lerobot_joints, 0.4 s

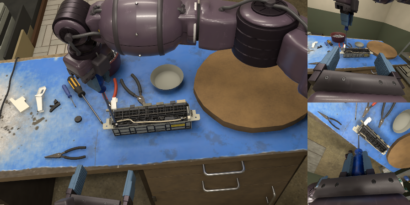R joints 92 32 -65 51 -98 92 33, 790 -111 264, 0 0 -100, 8 -100 0, 23. L joints 36 39 -36 112 -119 14 -13, 609 37 235, 55 -84 -1, -84 -55 0, 94. Torso joints 217. Camera 329 103 801, 47 -37 -80, -73 -67 -11
{"right_j1.pos": 91.6, "right_j2.pos": 31.6, "right_j3.pos": -64.7, "right_j4.pos": 50.8, "right_j5.pos": -98.0, "right_j6.pos": 91.9, "right_j7.pos": 32.6, "right_grip.pos": 24, "left_j1.pos": 35.6, "left_j2.pos": 39.3, "left_j3.pos": -36.2, "left_j4.pos": 111.9, "left_j5.pos": -119.2, "left_j6.pos": 14.0, "left_j7.pos": -13.4, "left_grip.pos": 100, "t1.pos": 216.5}

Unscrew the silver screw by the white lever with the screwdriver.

{"right_j1.pos": 90.4, "right_j2.pos": 31.3, "right_j3.pos": -61.5, "right_j4.pos": 51.3, "right_j5.pos": -100.8, "right_j6.pos": 93.1, "right_j7.pos": 82.9, "right_grip.pos": 0, "left_j1.pos": 35.6, "left_j2.pos": 39.2, "left_j3.pos": -36.1, "left_j4.pos": 112.0, "left_j5.pos": -119.3, "left_j6.pos": 14.1, "left_j7.pos": -13.3, "left_grip.pos": 100, "t1.pos": 216.0}
